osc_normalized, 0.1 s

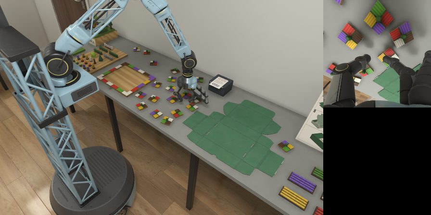R 600 -359 55, -1 0 -100, 63 -77 -1, 34, tips 0 -30 176, 30 125 157, 0 27 178, -30 125 157. Base. Camera -286 -1077 999, 51 54 -66, 71 -70 -2

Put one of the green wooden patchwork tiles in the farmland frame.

[0.010, -0.025, 0.004, 0.000, 0.000, 0.000, 0.55, 0.000, 0.000, 0.000, 0.000, 0.000, 0.000, 0.000, 0.000, 0.000, 0.000, 0.000, 0.000, 0.000, 0.000, 0.000]
